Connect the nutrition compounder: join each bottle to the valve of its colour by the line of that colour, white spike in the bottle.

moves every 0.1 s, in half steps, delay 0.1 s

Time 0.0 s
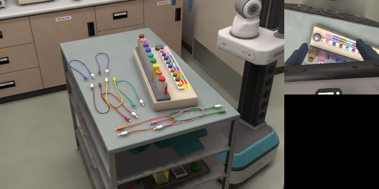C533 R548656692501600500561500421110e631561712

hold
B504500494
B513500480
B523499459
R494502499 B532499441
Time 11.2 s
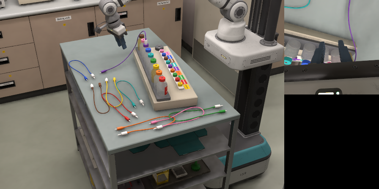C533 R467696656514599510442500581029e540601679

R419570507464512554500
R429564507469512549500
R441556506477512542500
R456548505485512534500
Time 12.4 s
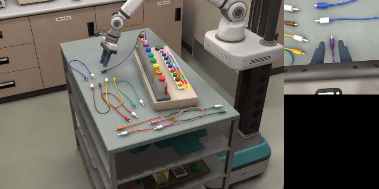C533 R445721657464592481453500588029e535605685

R498548500
R500534500
R502520500500500502500
R502512500500500502470
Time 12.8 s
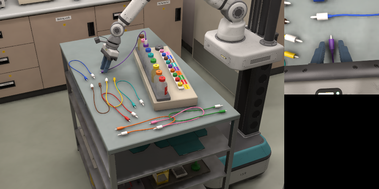C533 R445728657464591481453500588029e532610684

hold
R500500500
hold
hold
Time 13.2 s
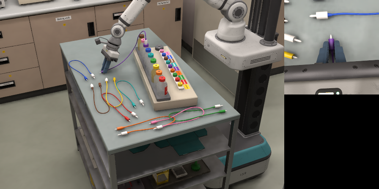C533 R445729657464591481453500588012e532610684

hold
R500494500
R506468499502496498500
R517440497507492497500
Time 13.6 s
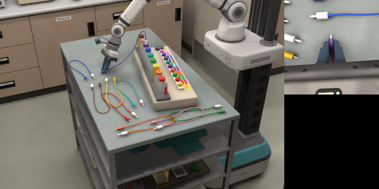C533 R446724657465592482451499587012e533609684

R548426494518478494500
R578424488531462488500
R597426486540456486500
R601428487544454487500
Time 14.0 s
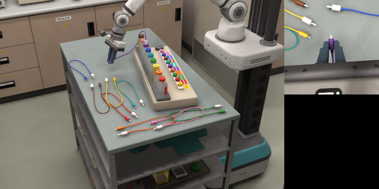C533 R460710655474596493432487572012e545594681

R601428485547452490500
R602428483549454490500
R600428482551454490500
R600428482551454490500
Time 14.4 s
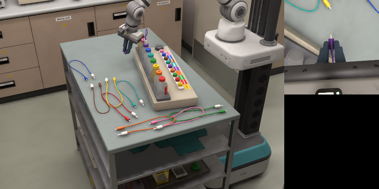C533 R482694652478596519411472536012e562582675

R600432482553454493500
R602438481554454495500
R605460479557452494500
R605486477559452494500
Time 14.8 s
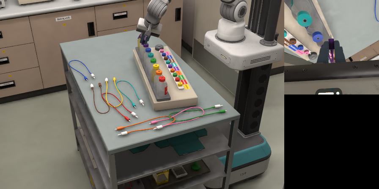C533 R504681648469583546405470490012e577575669

R599522476559452494500
R591548475557454494500
R579564476550458494500
R566568479544462495500
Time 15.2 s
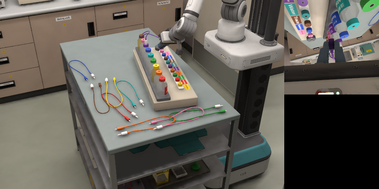C533 R524689643452561563415487449012e584580654

R548564484536470495500
R533556489523480497500
R517542496511490498500
R504528501
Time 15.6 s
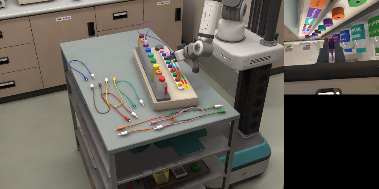C533 R531701641442550565425500434012e584589641

R500514502
hold
R500500500
hold
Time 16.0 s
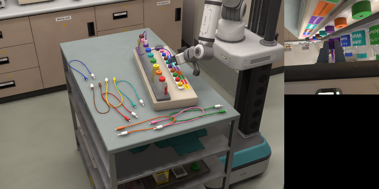C533 R531703641443550565425500434012e584590640

hold
R499502504
R499506506500500498500
R499506506
R500504502
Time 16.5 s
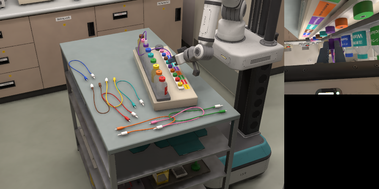C533 R531704642443550565425501434012e583591640

R500506500
R500512498
R500516500
R500520500
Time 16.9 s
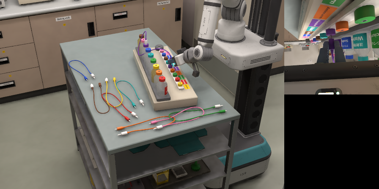C533 R531706642443550565425501434012e582592638

R500524500
R500530500
R500524500
hold
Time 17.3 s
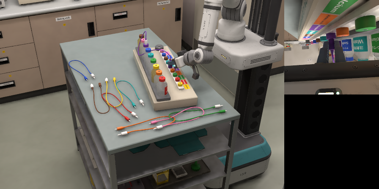C533 R531708642442548566425500434012e582595636

hold
hold
R500510500497500497500
R498502500500500500510
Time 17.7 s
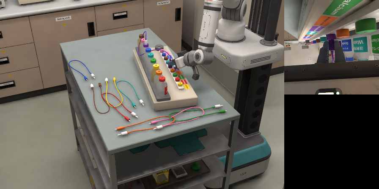C533 R531708642442547566425500434012e582595636

R498500500
hold
hold
R503496497
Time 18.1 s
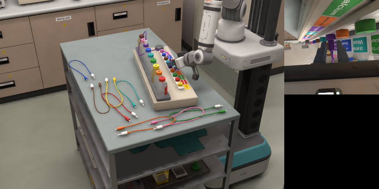C533 R531708642442547566425500434022e582595636

R518486481
R533472462498500500500
R532452437491504492500
R519438422479510483508
